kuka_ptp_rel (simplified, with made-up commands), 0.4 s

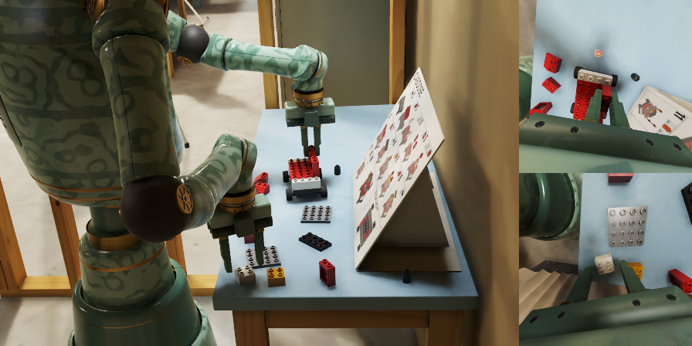R joints -12 44 -39 127 51 -101 -1, 186 -229 781, 1 0 -100, 99 -10 1, 50. L joints 50 11 -64 69 77 -104 -29, 484 76 822, 0 0 -100, 94 -35 0, 15. Torso joints 399. Base. Camera -141 -1210 1440, 32 85 -42, 92 -39 -8

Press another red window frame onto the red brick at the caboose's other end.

R: PTP_REL {A1 0.40, A2 -0.76, A3 -1.19, A4 -3.27, A5 -2.52, A6 3.31, A7 -2.91}
L: GRIP(0.0)
